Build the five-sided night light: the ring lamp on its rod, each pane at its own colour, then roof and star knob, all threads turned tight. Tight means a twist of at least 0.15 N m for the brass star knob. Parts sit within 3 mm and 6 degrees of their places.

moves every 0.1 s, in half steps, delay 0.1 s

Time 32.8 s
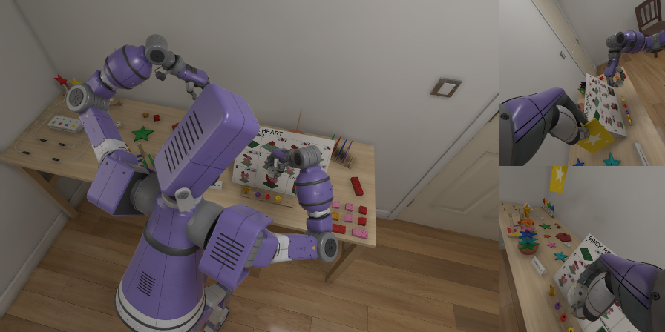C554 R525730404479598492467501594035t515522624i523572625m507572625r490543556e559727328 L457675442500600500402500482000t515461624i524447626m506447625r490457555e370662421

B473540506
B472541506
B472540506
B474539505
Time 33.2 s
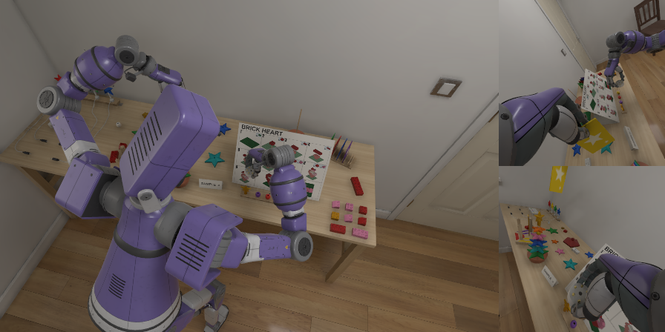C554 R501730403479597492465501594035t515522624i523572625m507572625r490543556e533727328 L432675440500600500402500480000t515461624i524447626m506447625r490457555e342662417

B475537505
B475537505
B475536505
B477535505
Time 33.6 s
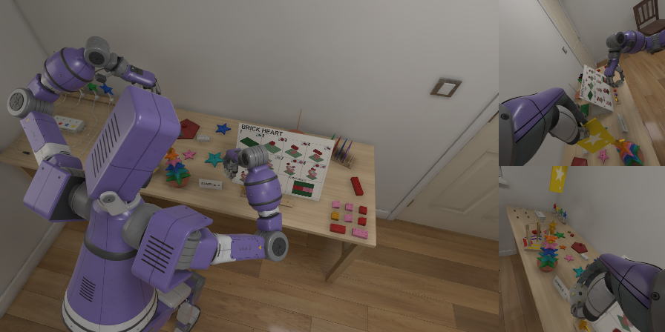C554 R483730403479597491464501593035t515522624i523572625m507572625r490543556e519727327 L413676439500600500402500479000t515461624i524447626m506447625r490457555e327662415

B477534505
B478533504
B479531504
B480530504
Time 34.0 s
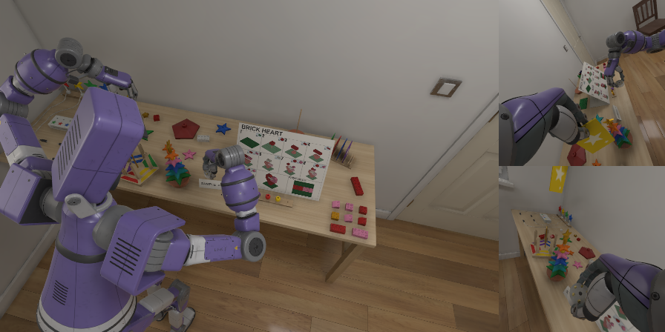C554 R462730402480598491463501593035t515522624i523572625m507572625r490543556e497727327 L392675437500600500403500477000t515461624i524447626m506447625r490457555e304662411

B481528504
B482527504
B483525504
Rt502517496i499491498 B484524503
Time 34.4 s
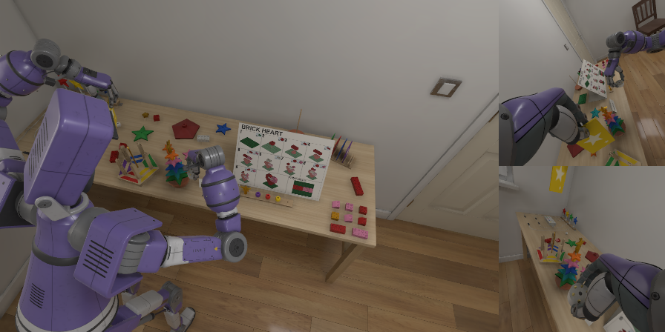C554 R447730401480597491462501592035t515522624i523572625m507572625r490543556e483727326 L377675435500600500403500476000t515461624i524447626m506447625r490457555e290662409

Lt500491497 B485522503
B486521503
B487519503
B489517502
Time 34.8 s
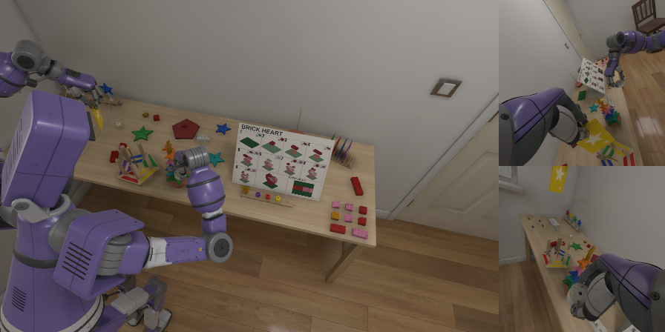C554 R435730400480598491461501592035t515522624i523572625m507572625r490543556e473727326 L364675433500600500403500475000t515461624i524447626m506447625r490457555e278662406

B490515502
B492513502
B493511501
B494509501
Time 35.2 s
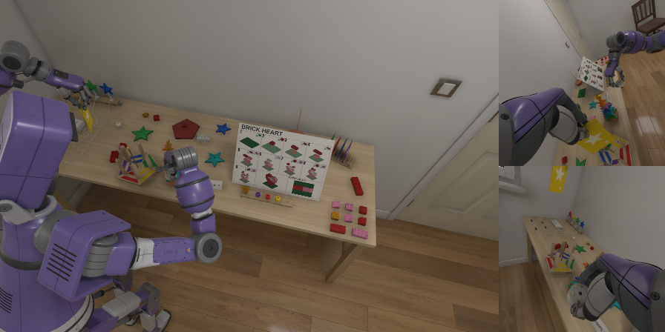C554 R428730399480598491460501592035t515522624i523572625m507572625r490543556e467727326 L357675433500600500403500475000t515461624i524447626m506447625r490457555e272662405

B495507501
B496505501
B498503500
hold
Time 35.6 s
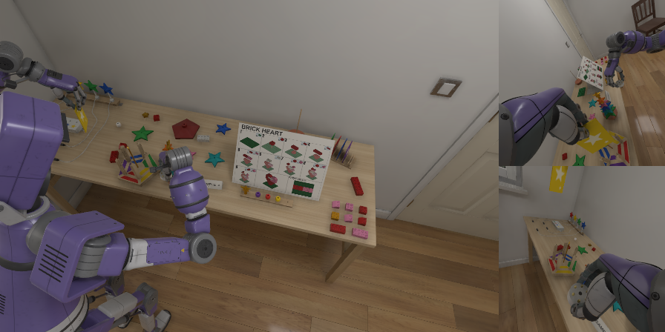C554 R424730399480598491460501592035t515522624i523572625m507572625r490543556e463727325 L353675432500600500403500475000t515461624i524447626m506447625r490457555e268662404

hold
hold
hold
hold
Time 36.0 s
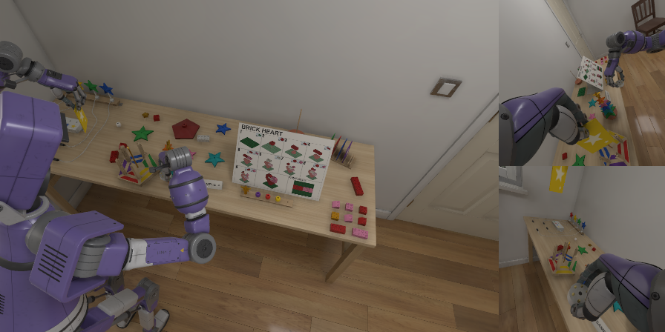C554 R424730399480598491460501592035t515522624i523572625m507572625r490543556e463727325 L353675432500600500403500475000t515461624i524447626m506447625r490457555e268662405

R474504523
R450508547
R431510564
R425510569t502518496i499490498m500492497
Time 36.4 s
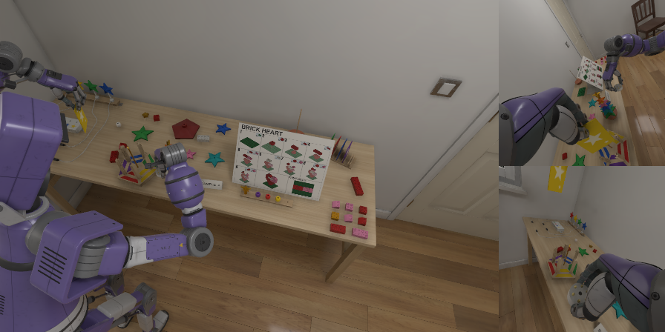C554 R416732407480597490460501592035t515522624i523572625m507572625r490543556e459728334 L353675432500600500403500475000t515461624i524447626m506447625r490457555e268662405

R421510572t502521495i499489498m500491497
R423510570t502523494i498487497m500489496
R421510572t502524493
R423510570
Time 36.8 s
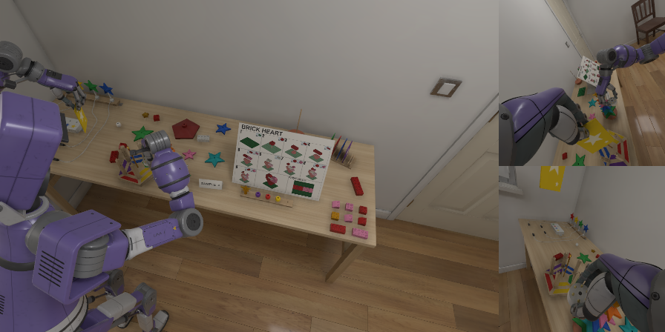C554 R401734420480597490460501592034t516522624i523571625m507572625r490543556e451728346 L353675432500600500403500475000t515461624i524447626m506447625r490457555e268662405

R423510570
R420510573e452474558
R421512572e452468555
R423512573
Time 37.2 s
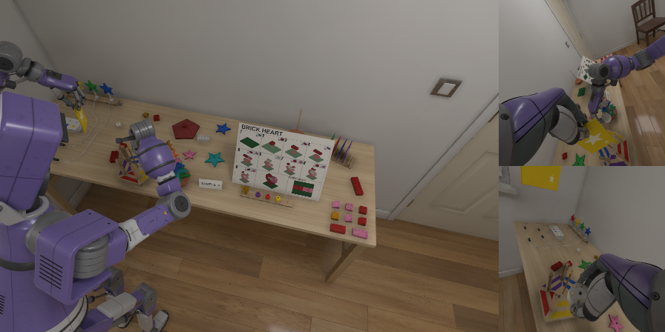C554 R383736437480597490460501592034t516522624i523572625m507572625r490543556e437722362 L353675432500600500403500475000t515461624i524447626m506447625r490457555e268662405

R427516569
R434520559e447476536 Lt502491497
R458528538e475482520
R482530519e492496503
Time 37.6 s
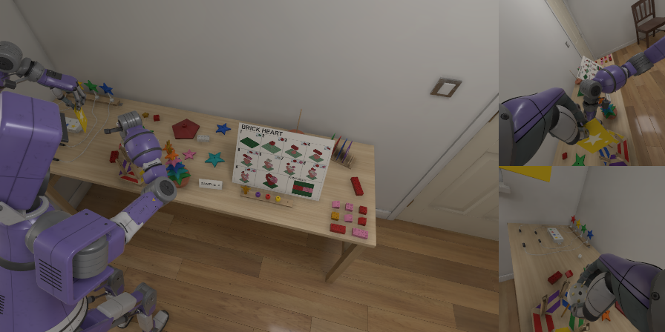C554 R370740449480598490460501592034t516522624i523572625m507572625r490543556e425717371 L353676432500600500403500475000t515461624i524447626m506447625r490457555e268662405

R498524507e500506497
R500512503501502502500t501517496i499491498m500493498e500506497
Rt501516497
hold
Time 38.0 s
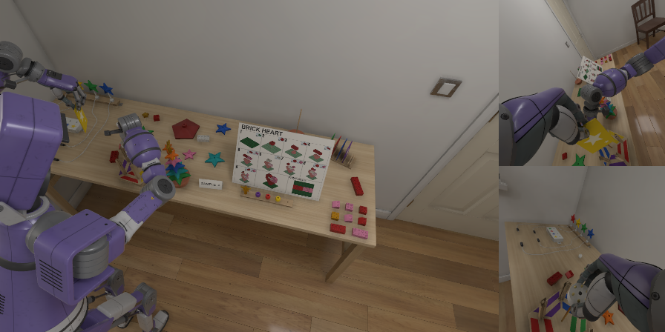C554 R369743450480597491461500592035t516522624i523572625m507572625r490543556e425718371 L353675432500600500403500475000t515461624i524447626m506447625r490457555e268662405

hold
hold
R500504500
R500506500501500502500
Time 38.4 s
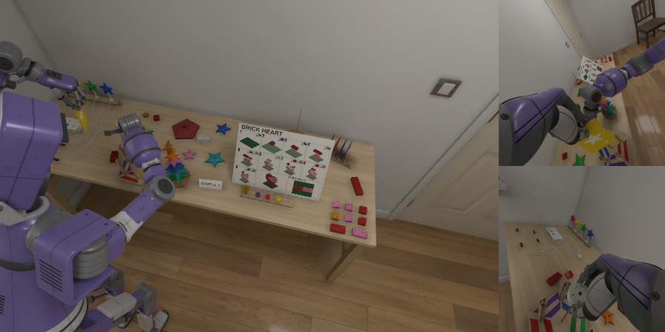C554 R369744450479597491461500592035t516522624i523572625m507572625r490543556e425718370 L353675432500600500403500475000t515461624i524447626m506447625r490457555e268662405

R500508500
R500510500
R500514500
R500514500
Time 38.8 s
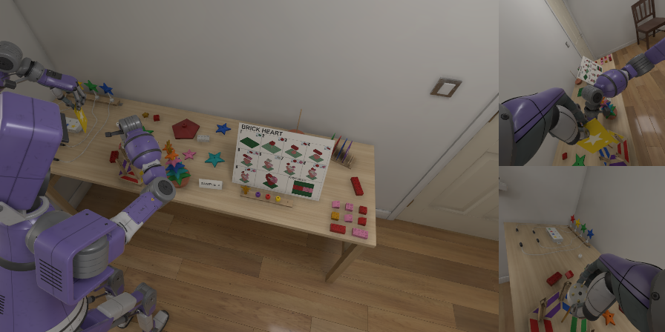C554 R369745450479597492461499592035t516522624i523572625m507572625r490543556e425719370 L353675432500600500403500475000t515461624i524447626m506447625r490457555e268662405

R500512500
R500500500t501521494i499489497m499492497
Rt501522494i499488497m499491497
hold
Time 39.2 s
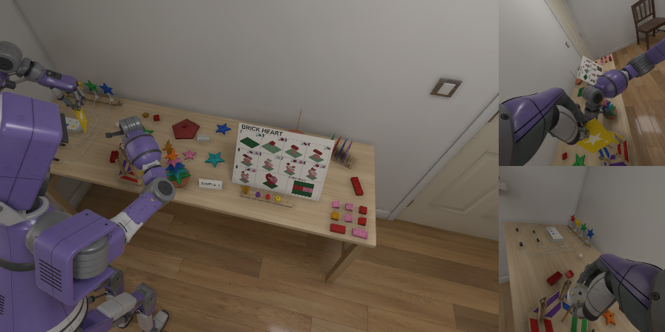C554 R369746450479597491461499592034t515522624i524571625m506572625r490543556e425719370 L353676432500600500403500475000t515461624i524447626m506447625r490457555e268662405

hold
hold
hold
R502492499t502520495i498489498
R502486499t501516496i498491498m501493498
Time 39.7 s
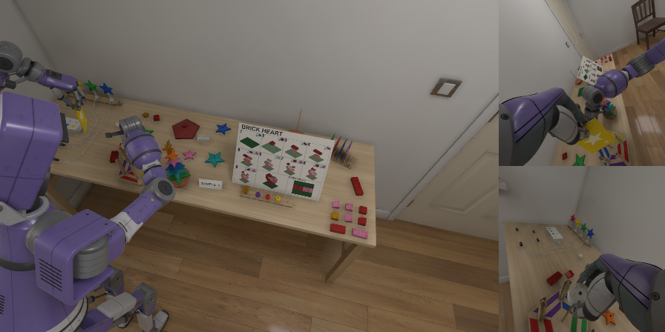C554 R369745450479597491461500592034t515522624i524571625m506572625r490543556e425719370 L353675432500600500403500475000t515461624i524447626m506447625r490457555e268662405

R500488500
hold
hold
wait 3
R499500498499498498500
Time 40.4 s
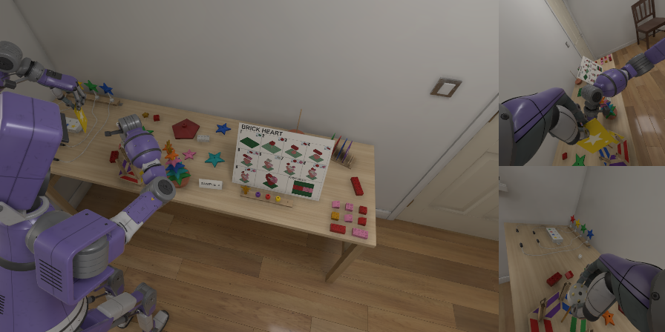C554 R369744450479597492461499592035t515522624i523572625m507572625r490543556e425719370 L353675432500600500403500475000t515461624i524447626m506447625r490457555e268662405

R500504497
R500508500
R500512500
R500512500
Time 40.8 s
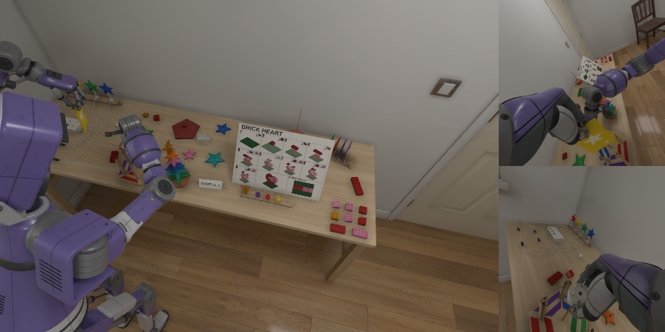C554 R369745450480597491460500592035t515522624i523572625m507572625r490543556e425719370 L353675432500600500403500475000t515461624i524447626m506447625r490457555e268662405

R500512500
R500512500
R500510500
R500506500
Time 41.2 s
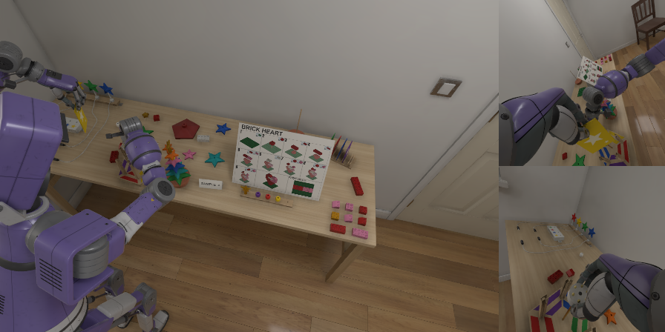C554 R369748449480597491460500592035t515522624i523572625m507572625r490543556e425720369 L353675432500600500403500475000t515461624i524447626m506447625r490457555e268662405

hold
hold
R500504500
R500526500
R500552500
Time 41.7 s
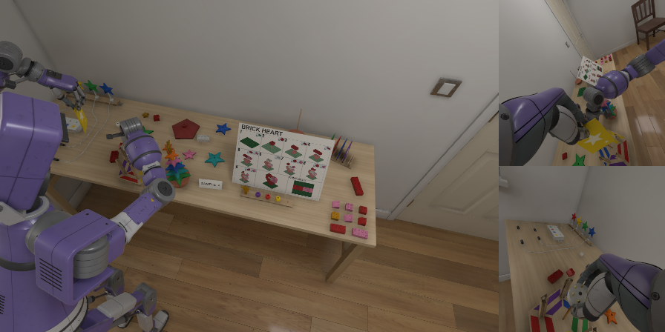C554 R369749450480597491460500592035t515522624i523572625m507572625r490543556e425721369 L353675432500600500403500475000t515461624i524447626m506447625r490457555e268662405

R502574499t502519496
R500580500t502517496
R500584500
R499584498t501517496e493518491
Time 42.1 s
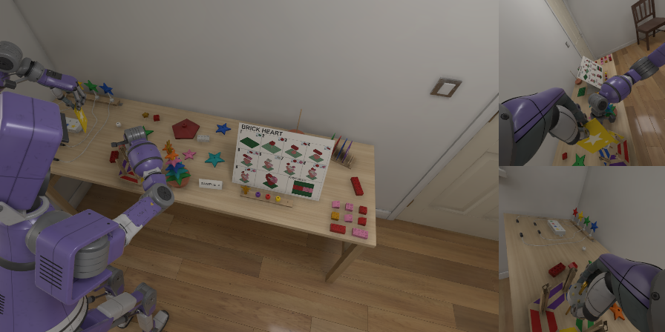C554 R369762449480597491460500592035t515522624i523571625m507572625r490543556e423726367 L353676432500600500403500475000t515461624i524447626m506447625r490457555e268662405

R499582498e498508494
R500572500t501519496i499490498e499502498
R500556500t502521495i499489498m499492498e498498501
R500536500t502524493i499488497m499491497e501496504
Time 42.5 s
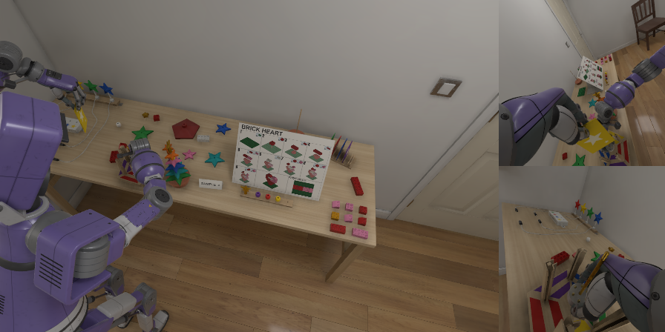C554 R369779449480597491460500592035t515522624i523571625m507572625r490543556e422728365 L353675432500600500403500475000t515461624i524447626m506447625r490457555e268662405

R501518502t501517496i499491498m500493498e502496503
R501506502e501498502
Re500498500
R500500500
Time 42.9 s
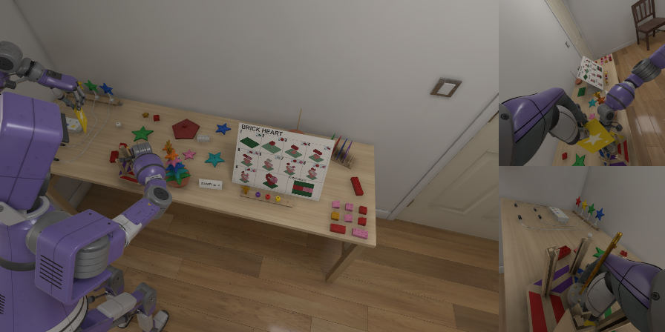C554 R369784449480597491460500592035t515522624i524572625m506572625r490543556e422727366 L353675432500600500403500475000t515461624i524447626m506447625r490457555e268662405

Rt501513498i499493499m500495499
Rt500504500i500498500m500498500
Rt500499500i500501500m500501500
Ri500501500m500501500
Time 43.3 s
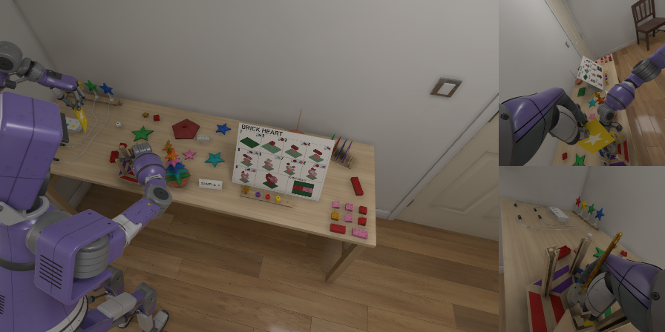C554 R369784449480597491460500592036t515521625i524572626m506572625r490543556e422727366 L353675432500600500403500475000t515461624i524447626m506447625r490457555e268662405

Rt500499500i500502500m500502500
Rt500498500i500502500m500502500
Rt500494500i500506500m500506500r500499501
Rt500493500i500507500m500507500r500499505
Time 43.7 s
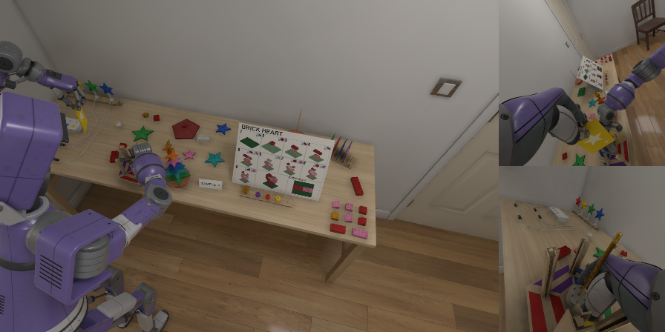C554 R369784449480597491460500592041t515519625i524575626m507575625r490543556e422727366 L353675432500600500403500475000t515461624i524447626m506447625r490457555e268662405

Rr500497507
Rr500498507
Rr500499505
hold
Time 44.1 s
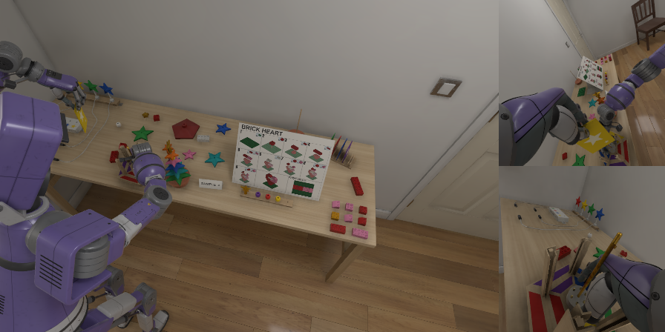C554 R369784449480597491460500592053t515512625i524581626m507581625r490540563e422727366 L353675432500600500403500475000t515461624i524447626m506447625r490457555e268662405

Rr500500502
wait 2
R500468500
R500434500
R501406502
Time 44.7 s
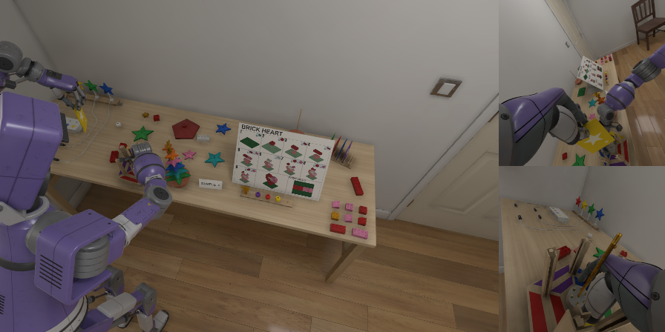C554 R369779449480597491460500592054t515512625i524581626m507581625r490540566e424726366 L353676432500600500403500475000t515461624i524447626m506447625r490457555e268662405

R502402499
R500394500
R500396500 L501504502500502500500
R505394496500498500500e521452517 L511522504500512500500
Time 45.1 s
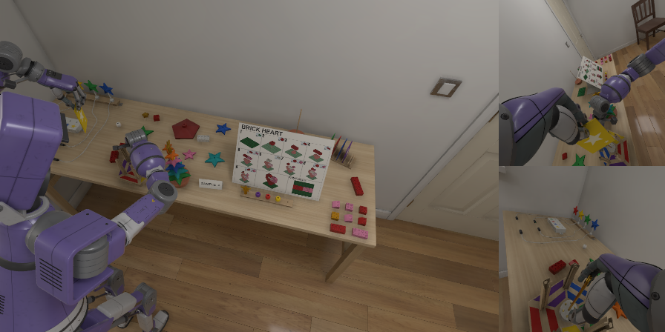C554 R369761449480597491460500592054t515512625i524581626m507581625r490540566e428721368 L353675432500600500403500475000t515461624i524447626m506447625r490457555e268662405

R514400492502498499500e527452512 L523546507499522498500
R536412482503494498500e543462500 L533564510499530498500
R557426468505490496500 L538574513500534497500
R572438459506488495500 L539576515500536497500
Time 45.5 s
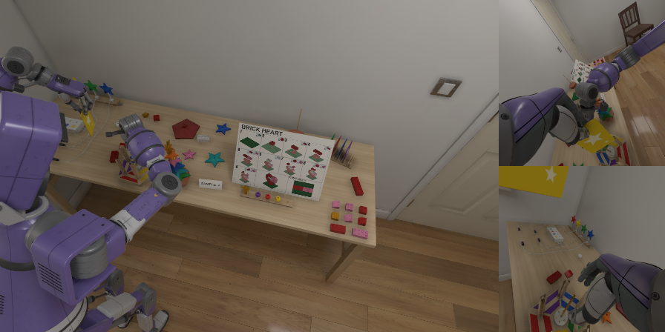C554 R372741448481598492458499591054t515512625i524581626m507581625r490540566e434712370 L357684433501600499401501488000t515461624i524447626m506447625r490457555e270664407

R577448455508486494500 L538574513500536497500t500491497i499506498
R581454454508484494500 L537574512500536497500
R583454453508484494500 L537576512499536496500e539524528
R583454453508486494500 L538576513499536496500
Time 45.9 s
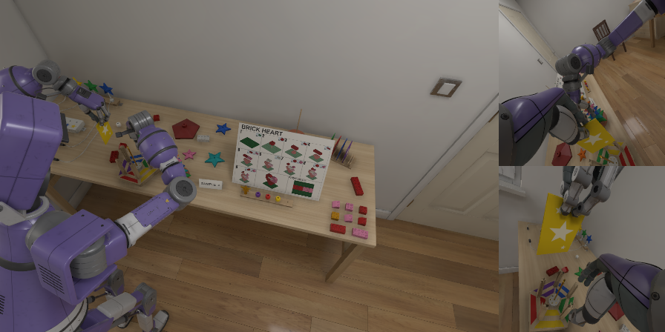C554 R391728437486599497448495586054t515512625i524581626m507581625r490540566e451708360 L366701436503600499402503518000t515461624i524448626m506447625r490457555e279672414

R583454453506486495500 L538574513500536497500
R583454453506486495500 L538574513500536497500
R581454454508484494500e549474449 L537576514500536497500
R577456455508486494500 L535576513500534497500
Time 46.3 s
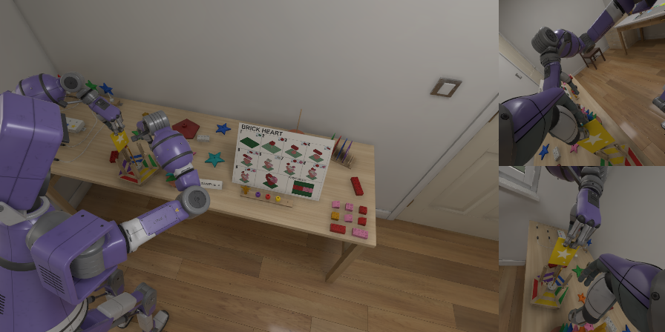C554 R406719429490599501441493580054t515512625i524581626m507581625r490540566e460706353 L373715439504600498409505540000t515461624i524448626m506447625r490457555e286677418

R568462460506488495500 L530572509500530497500
R552472469505490496500 L521564507500520500500
R537478479503494498500 L508544504
R521488488500496497500 L501526502502502499500
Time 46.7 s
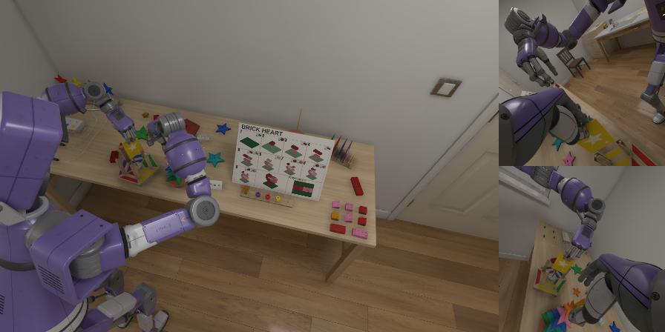C554 R420711421493600506434491574054t515512625i524581626m507581625r490540566e468701343 L380730441505600496419507558000t515461624i524448626m506447625r490457555e298685422

R509494495 L500512500
L500504500500502500500
hold
hold
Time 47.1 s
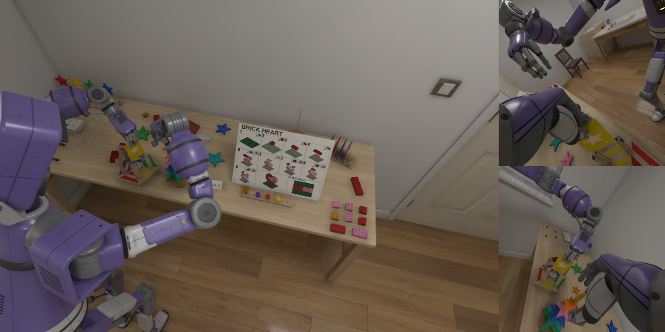C554 R423709419494600506432491573054t515512625i524581626m507581625r490540566e469700342 L380734441505600496420507560000t515461624i524448626m506447625r490457555e298686422

L500498500t502490497m500505497
hold
hold
L500500500500496500500
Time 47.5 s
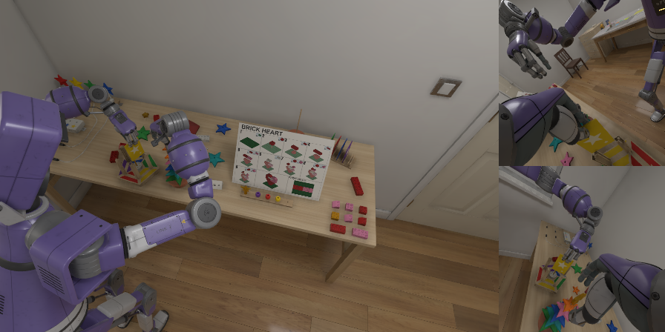C554 R423709419494600506432491573054t515512625i524581626m507581625r490540566e469700342 L380734441505600496420506560000t515461624i524448626m506447625r490457555e298686422

L497502500496490498500e489496499
L497506500494490499500
L499508498497494500500
L500510500
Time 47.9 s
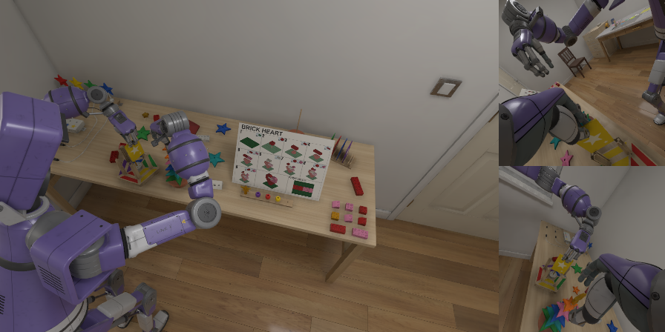C554 R423709419494600506432491573054t515512625i524581626m507581625r490540566e469701342 L380735441506600494417508555000t515461624i524448626m506447625r490457555e297686422

L500512500
L500512500
L500512500
L500512500
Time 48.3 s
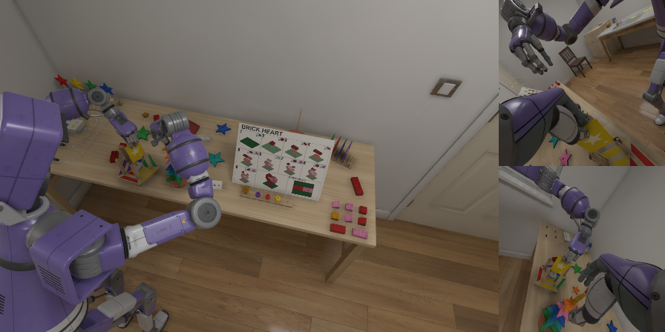C554 R423709419494600506432491573054t515512625i524581626m507581625r490540566e469701342 L380737441506600494417508555000t515461624i524448626m506447625r490457555e297687422

L500512500
L500510500
L500508500
hold
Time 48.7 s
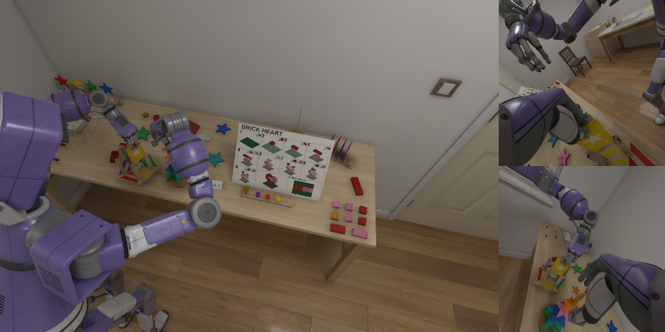C554 R423709419494600506432491573054t515512625i524581626m507581625r490540566e469701342 L380739441506600494417508555000t515461624i524448626m506447625r490457555e297688421

L500500500
hold
L500504500
L500526500
L500550500
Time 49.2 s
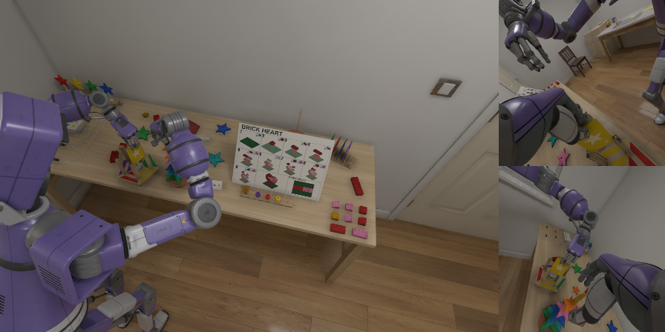C554 R423709419494600506432491573054t515512625i524581626m507581625r490540566e469701342 L380740441506600494417508555000t515461624i524448626m506447625r490457555e297689421

L500568500m500504499
L500574500e509528498
L500572500
L500562500
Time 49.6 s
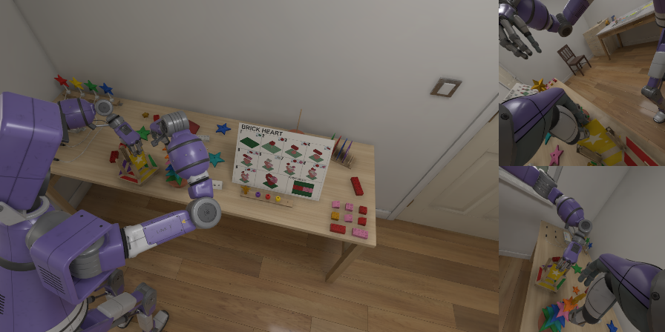C554 R423709419494600506432491573054t515512625i524581626m507581625r490540566e469701342 L380753441506600494417508555000t515461624i524448626m507447625r490457555e298694421

L500548500
L500532500
L500516500
hold
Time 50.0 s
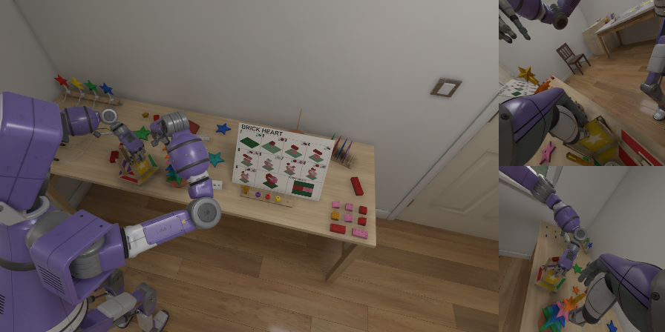C554 R423709419494600506432491573054t515512625i524581626m507581625r490540566e469701342 L380764441506600494417508555000t515461624i524448626m507447625r490457555e300700420

hold
Lt502491497
Lt501495499i499503499m499502499
Lt499500500i500499500m500499500
Lt500501500
Lt500502500i500498500m500498500
Lt500502500i500498500m500498500
Lt500503500i500497500m500497500
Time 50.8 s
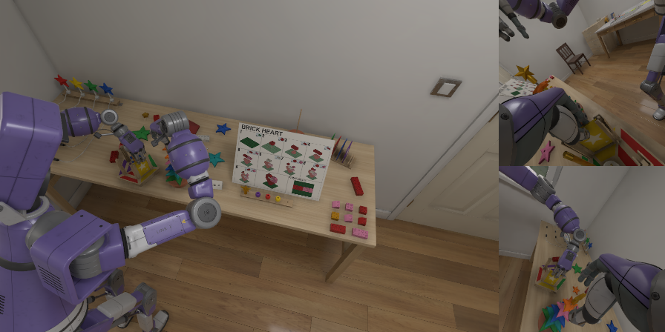C554 R423709419494600506432491573054t515512625i524581626m507581625r490540566e469701342 L380764441506600494417508555002t515463625i524446626m507445626r490457555e300700420

Lt500504500i500494500m500495500r500502504
Lt500502500r500501505
Lr500501505
Lr500501506
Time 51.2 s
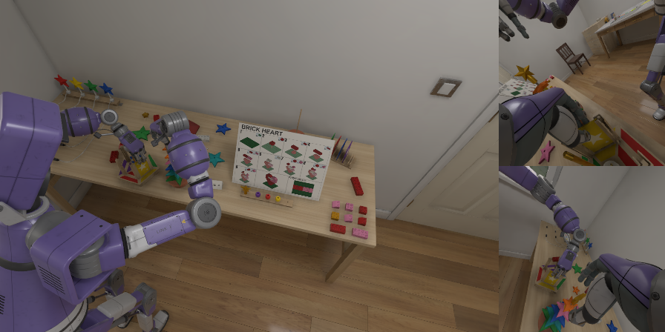C554 R423709419494600506432491573054t515512625i524581626m507581625r490540566e469701342 L380764441506600494417508555011t515467625i524441626m507440626r490458559e300700420

Lr500501505
Lr500501504
L500498500
hold
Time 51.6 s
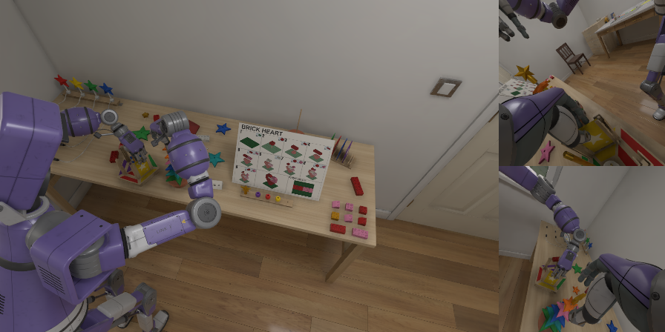C554 R423709419494600506432491573054t515512625i524581626m507581625r490540566e469701342 L380764441506600494417508555012t515467625i524440626m507440626r490459565e300700420

L500478500r500500501
L500446500
L500414500e487456505
L500396500500498500500e487448505
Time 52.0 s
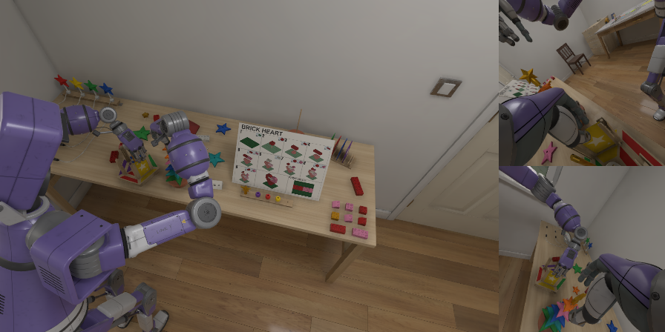C554 R423709419494600506432491573054t515512625i524581626m507581625r490540566e469701342 L380759441506600494417508555012t515467625i524440626m507440626r490460566e299698421

L497400505500490500500e481450502
L493412508499478498500e468456495
L490434510499468498500
L490456513500464500500
